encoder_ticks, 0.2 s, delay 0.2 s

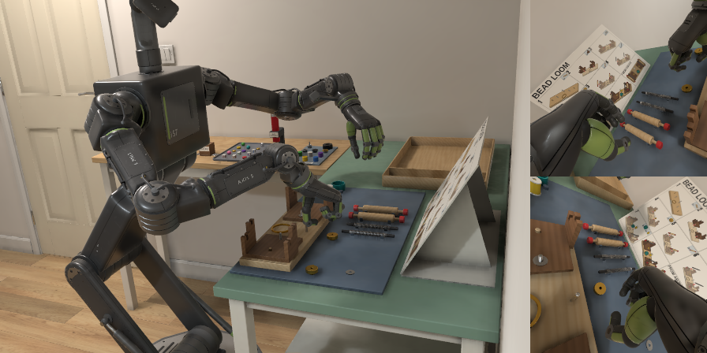R joints 56 34 -61 98 57 -64 10, 518 -69 68, 0 0 -100, 70 71 0, 16, tips 17 26 106, 17 69 108, 6 44 74, -10 40 66, -22 39 60. L joints 56 50 -45 100 73 -65 3, 547 194 172, 7 -15 -99, -80 58 -14, 24, tips 15 -27 124, 21 -66 125, 4 -66 125, -13 -67 122, -27 -69 109. Torso joints 406. Base. Camera 927 -1214 608, -41 85 -31, 91 41 -9
2683,2432,1350,3166,2698,1318,2162,16,17,26,106,17,69,108,6,44,74,-10,40,66,-22,39,60,2685,2612,1538,3185,2879,1310,2086,24,15,-27,124,21,-66,125,4,-66,125,-13,-67,122,-27,-69,109,406,0,0,2048

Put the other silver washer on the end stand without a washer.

2727,2434,1385,2916,2926,1340,1774,15,17,26,106,17,69,108,7,43,73,-10,40,66,-21,39,60,2685,2612,1538,3185,2879,1310,2086,24,15,-26,124,21,-66,125,4,-67,125,-13,-66,122,-27,-69,109,406,0,0,2048
